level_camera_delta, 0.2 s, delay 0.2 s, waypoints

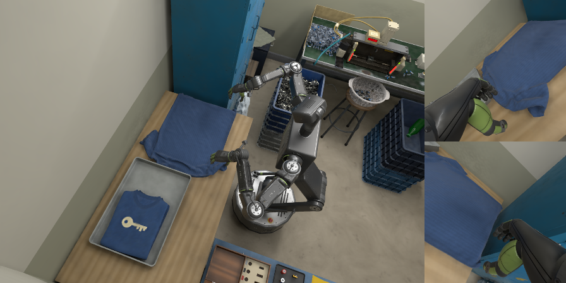R 303 1510 1316, 0 100 0, -95 0 31, 60, tips 15 9 124, 21 84 126, 4 84 125, -13 85 122, -27 87 109. L 189 1504 815, -1 100 -1, 89 0 -47, 60, tips 15 -9 124, 21 -84 126, 4 -84 125, -13 -84 122, -28 -87 109. Base. Camera 2490, 8 84 53, 100 -9 0

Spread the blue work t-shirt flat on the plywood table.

R500520500500500500490t500506500i500495500m500495500r500492500l500492500 L510520510500500500486t500490500i500508500m500509500r500509500l500510500 B500500500
